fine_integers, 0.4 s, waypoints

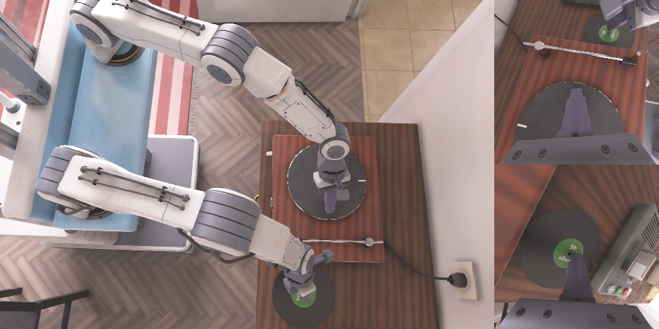R 771 -408 26, 22 -40 -89, 42 -78 46, 0. L 830 -176 96, 14 -46 -88, -96 -29 0, 0. Camera 619 -337 1045, -2 28 -96, 100 3 -1
77139,-40818,2637,25966,6500,1590,0,82957,-17585,9566,22331,-16609,5758,0

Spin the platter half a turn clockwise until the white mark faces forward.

77136,-40827,2649,25981,6497,1581,0,81215,-17148,8645,22311,-16749,5667,0
